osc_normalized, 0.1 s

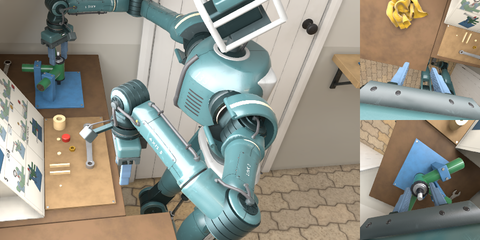R 484 -409 135, 0 0 -100, 70 71 -1, 47. L 355 280 294, 0 0 -100, 1 -100 0, 56. Base. Camera 496 950 1040, -27 -72 -64, -96 22 16

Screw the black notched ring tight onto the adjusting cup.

[0.002, 0.002, 0.000, 0.000, 0.000, 0.000, 0.81, 0.000, 0.000, 0.000, 0.000, 0.000, 0.000, -0.01, 0.000, 0.000, 0.000]
